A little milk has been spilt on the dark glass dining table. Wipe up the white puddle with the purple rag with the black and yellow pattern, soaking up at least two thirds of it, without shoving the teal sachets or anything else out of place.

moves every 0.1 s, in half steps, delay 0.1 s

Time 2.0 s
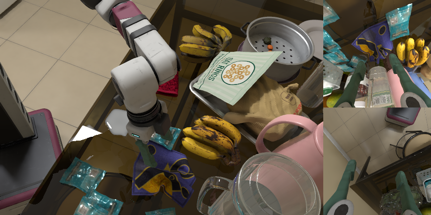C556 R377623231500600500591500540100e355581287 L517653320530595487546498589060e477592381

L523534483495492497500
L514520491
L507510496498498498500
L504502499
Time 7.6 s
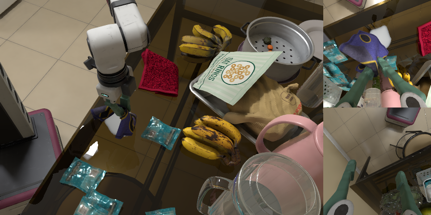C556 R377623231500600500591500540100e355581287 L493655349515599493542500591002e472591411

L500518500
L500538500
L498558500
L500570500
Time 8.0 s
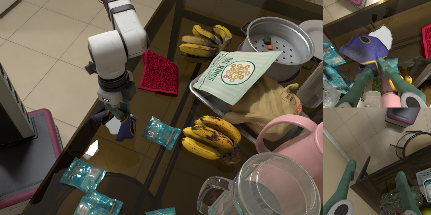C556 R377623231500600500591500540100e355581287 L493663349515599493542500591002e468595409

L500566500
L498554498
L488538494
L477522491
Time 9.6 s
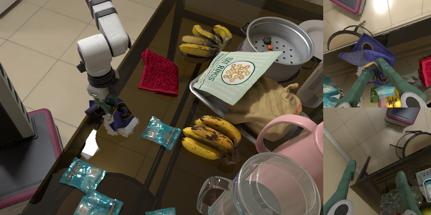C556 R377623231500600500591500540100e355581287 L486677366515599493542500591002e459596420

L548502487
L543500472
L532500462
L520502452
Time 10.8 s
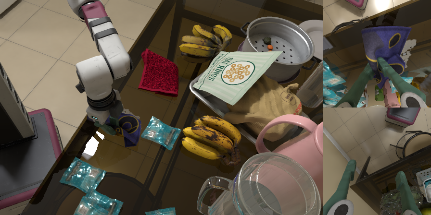C556 R377623231500600500591500540100e355581287 L484677348516598493542500591002e459603406

L472502539
L486502546
L505502548
L520502545
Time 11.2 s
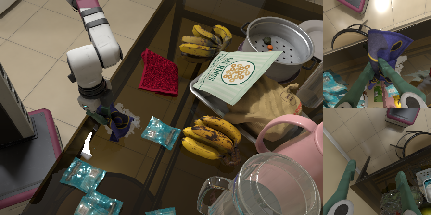C556 R377623231500600500591500540100e355581287 L480677358516598493542500591002e455601416

L533502536
R500500500 L542502521
L545502500
L543502482
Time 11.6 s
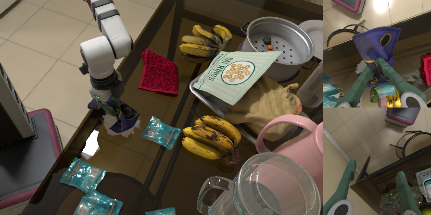C556 R377623232500600500591500540100e355581287 L487677363515599493542500591002e460597418

L529500465
L511500457
L488502466
R500500500 L471502482
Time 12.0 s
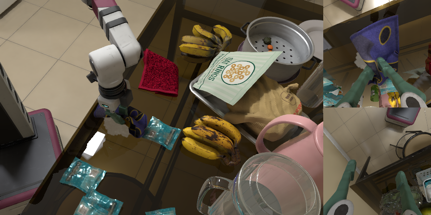C556 R377623231500600500591500540100e355581287 L490677355515599493542500591002e461599411

L471500498
L482500512
L492502510
hold
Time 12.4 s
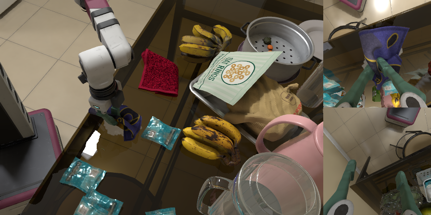C556 R377623231500600500592500540100e355581287 L485677356516599493542500591002e459600412

hold
hold
L502492500
L503482497
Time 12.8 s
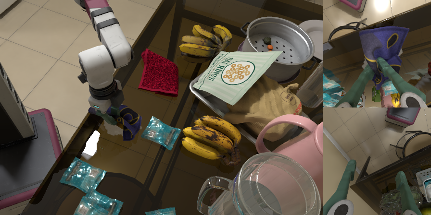C556 R377623231500600500591500540100e355581287 L486676356515599493542500591002e459600413

L505466495498500498500
L508450490
L515440484500500498500
L522438479
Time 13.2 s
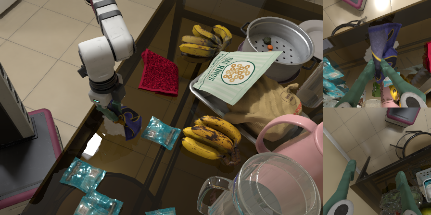C556 R377623231500600500591500540100e355581287 L488666354517598492542501591002e464596414

L530448469499500496500
L539462456499500494500
L551476443497500495500
L559488435496500493500
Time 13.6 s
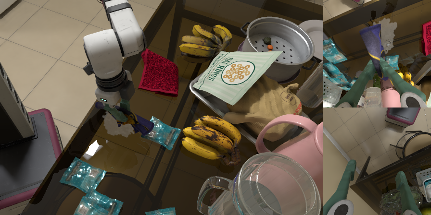C556 R377623231500600500591500540100e355581287 L496657344520598490542501591002e471593407

L564496430496500491500
L566500428496500491500
L564502430498500490500
L561504435498500490500
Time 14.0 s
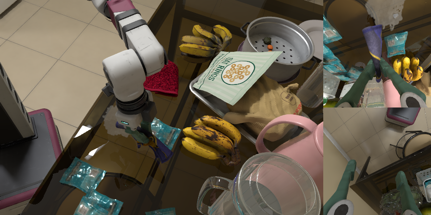C556 R377623231500600500591500540100e355581287 L511657329526596488542500591002e475594390

L551514443496500493500
L539528456496500493500
L528540469
L520550479497500497500
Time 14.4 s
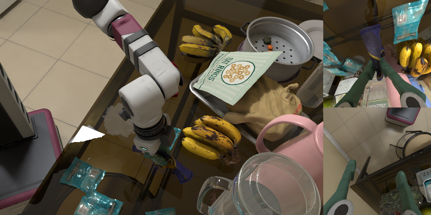C556 R377623231500600500591500540100e355581287 L520661319529595487542500591002e476593379

L513550487
L508544492499500496500
L503532495
L502520500
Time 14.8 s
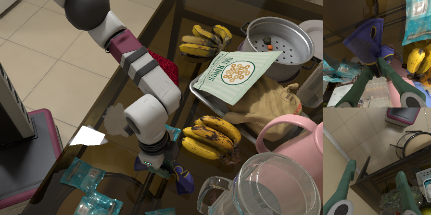C556 R377623231500600500591500540100e355581287 L522671316531594486541500591002e475592368

L500510500
hold
hold
hold
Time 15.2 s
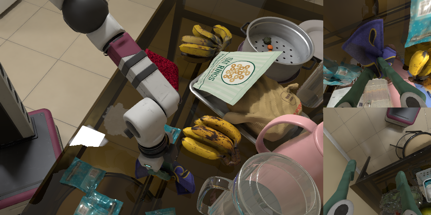C556 R377623231500600500591500540100e355581287 L523673316531594486541500591002e474592366

L500500500500500500530
hold
L500500500
hold
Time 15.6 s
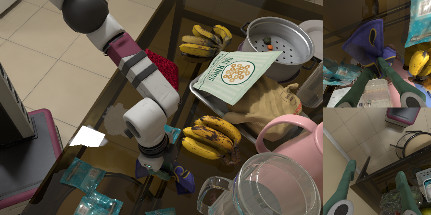C556 R377623231500600500591500540100e355581287 L523673316531594486541500591002e474591366

hold
hold
hold
hold
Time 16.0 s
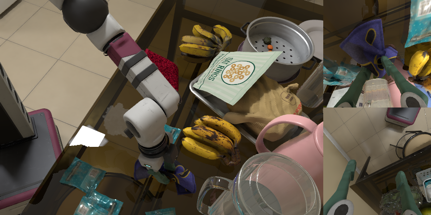C556 R377623231500600500591500540100e355581287 L523673316531594486541500591031e474591366

L500498500500500500508
L498490502
L495476503500500500520
L487456507
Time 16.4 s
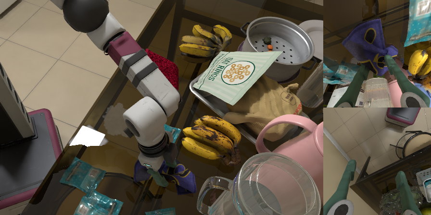C556 R377623231500600500591500540100e355581287 L522671316531594486541500591040e474592367

L480440511500500500533
L469430515
L459426519500500502534
L454426523
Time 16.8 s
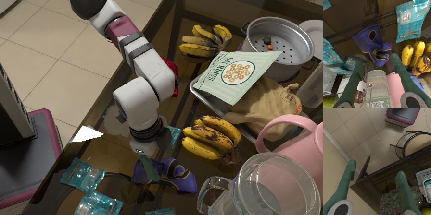C556 R377623231500600500591500540100e355581287 L517658319532594486542500591073e475594379

L452432523500500500523
L461450519
L474468512
L489484505
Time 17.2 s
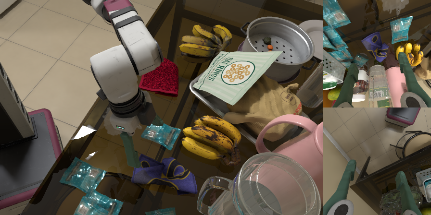C556 R377623231500600500591500540100e355581287 L508644323532594485542500591100e476593389

L498496500
hold
L500500500
hold
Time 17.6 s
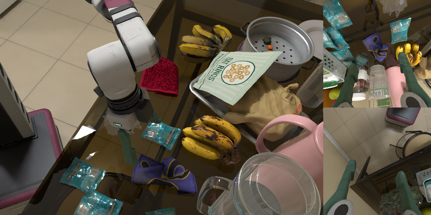C556 R377623231500600500591500540100e355581287 L507643323531594486542500591100e477592390

hold
hold
hold
hold
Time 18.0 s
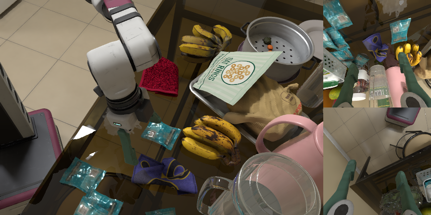C556 R377623231500600500591500540100e355581287 L507643323531594486542500591100e477592390

hold
hold
hold
hold
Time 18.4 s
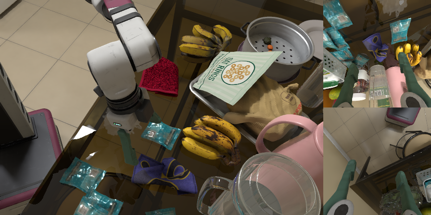C556 R377623231500600500591500540100e355581287 L507643323531594486542500591100e477592390

hold
hold
hold
hold
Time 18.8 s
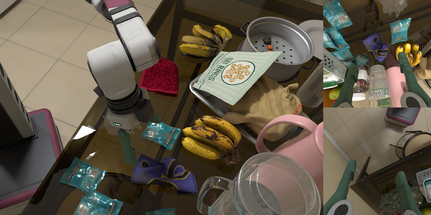C556 R377623231500600500591500540100e355581287 L507643323531594486542500591100e477592390

done
